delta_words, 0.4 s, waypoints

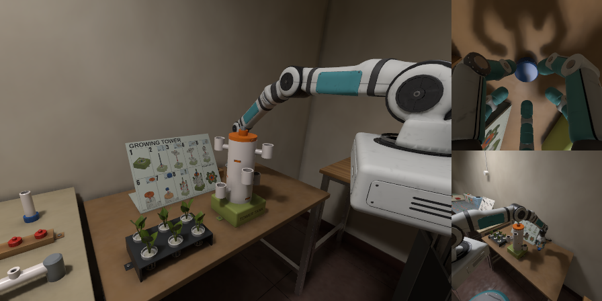R 88 451 1031, 0 100 0, -1 0 -100, 54, tips 0 -35 147, 33 -11 146, 20 28 146, -21 29 147, -33 -11 146. Base. Camera 1254, 1 30 95, 100 -5 0

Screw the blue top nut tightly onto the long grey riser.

R left 3 down 38 near 1 ccw 1 tipleft 1 open 1t500500500i500500500m500500500r500500500l500500500
